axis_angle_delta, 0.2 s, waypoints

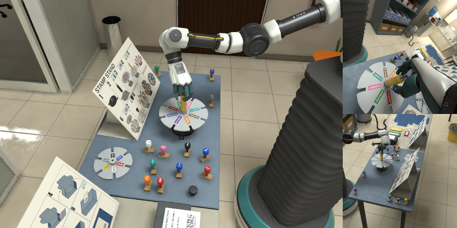R 577 -258 201, 0 0 -100, -10 99 0, 29, tips 15 25 124, 24 69 125, 6 69 125, -10 40 66, -22 39 60. Base. Camera 855 491 888, -20 -68 -71, -95 30 -1

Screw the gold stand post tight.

rotation: -0.01 -0.01 -1.00 23.1; gripper: 1.8; thumb: 0.0 0.6 0.0; index: 0.0 -0.5 0.0; middle: 0.1 -0.5 0.0; ring: 0.0 0.0 0.0; little: 0.0 0.0 -0.1
base: 0.0 0.0 0.1
